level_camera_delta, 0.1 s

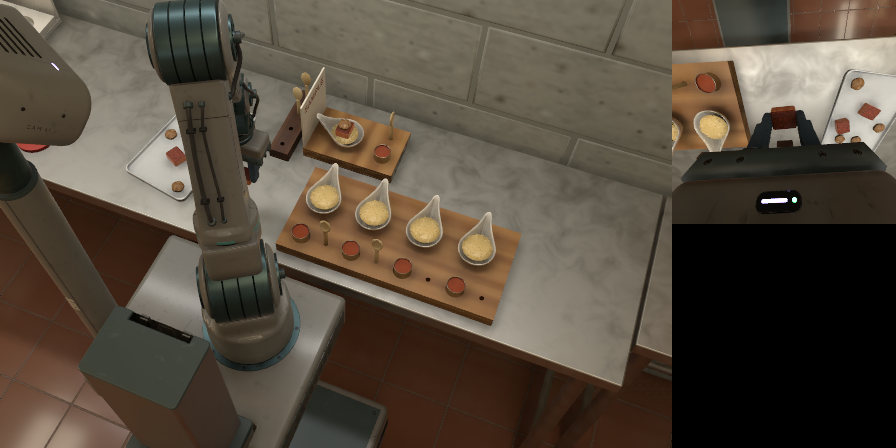R -195 1162 851, 0 100 1, -94 -1 35, 34. Base. Camera 1279, -1 85 53, 100 1 0

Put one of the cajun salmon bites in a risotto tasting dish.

R563500490499501500498 B500500500
